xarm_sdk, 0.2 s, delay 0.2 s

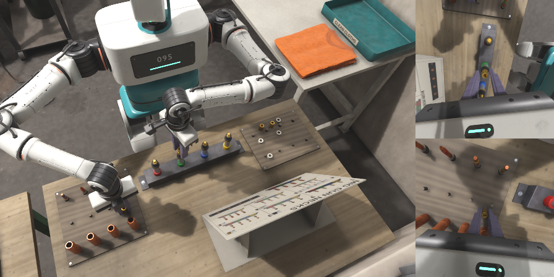R 450 -264 15, 0 0 -100, -14 99 0, 17. L 366 -32 130, -1 0 -100, -95 -30 1, 30. Base. Camera 831 -149 991, -47 22 -85, 37 93 3
right.set_servo_cartesian([449.6, -263.6, 15.3, 179.7, 0.1, -172.1])
right.set_gripper_position(116)
left.set_servo_cartesian([366.1, -31.5, 129.7, 179.6, 0.1, -72.5])
left.set_gripper_position(200)
base.move(0.0, 0.0, 0.0)

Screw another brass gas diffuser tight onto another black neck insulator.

right.set_servo_cartesian([449.1, -263.0, 37.8, 179.7, 0.1, -172.1])
right.set_gripper_position(0)
left.set_servo_cartesian([365.0, -22.1, 165.6, 179.6, 0.1, -65.6])
left.set_gripper_position(220)
